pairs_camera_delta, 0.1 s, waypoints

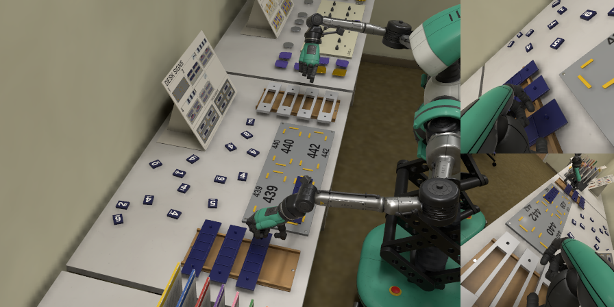R 321 -291 2179, 2 78 62, -20 61 -77, 30, tips 16 16 107, 16 77 107, 6 44 74, -10 40 66, -21 39 60. L 106 243 1635, -1 79 62, 96 19 -23, 27, tips 16 -18 107, 17 -76 108, 6 -44 74, -10 -40 66, -21 -39 59. Base. Camera 2023, 0 -79 -62

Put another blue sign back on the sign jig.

R: position x=+0 y=+0 z=+0 rotation rx=+0.3 ry=-0.6 rz=+0.5 grip=-1 thumb thumb_x=+0 thumb_y=+0 thumb_z=+0 index index_x=+0 index_y=+0 index_z=+0 middle middle_x=+0 middle_y=+0 middle_z=+0 little little_x=+0 little_y=+0 little_z=+0 | L: position x=-29 y=+41 z=-35 rotation rx=+0.7 ry=-0.5 rz=-0.4 grip=-1 thumb thumb_x=+0 thumb_y=+0 thumb_z=+0 index index_x=+0 index_y=+0 index_z=+0 middle middle_x=+0 middle_y=+0 middle_z=-1 ring ring_x=+0 ring_y=+0 ring_z=+0 little little_x=+0 little_y=+0 little_z=+0
